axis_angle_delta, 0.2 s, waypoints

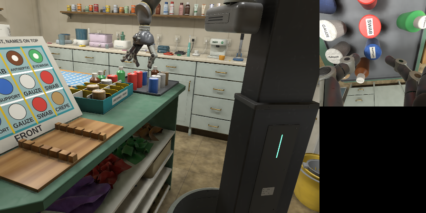R 548 351 923, 0 0 -100, 64 77 0, 55, tips 0 -40 176, 30 122 159, 0 38 178, -30 122 159. Base. Camera -705 506 1109, 93 -19 -33, -19 -98 5

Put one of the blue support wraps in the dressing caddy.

position: 0.0 0.0 -2.3; rotation: -0.37 0.14 0.92 0.4; gripper: 5.6; thumb: 0.0 0.0 0.0; index: 0.0 0.3 -0.3; middle: 0.0 0.0 0.0; ring: 0.0 0.3 -0.3
base: 0.0 0.0 0.0
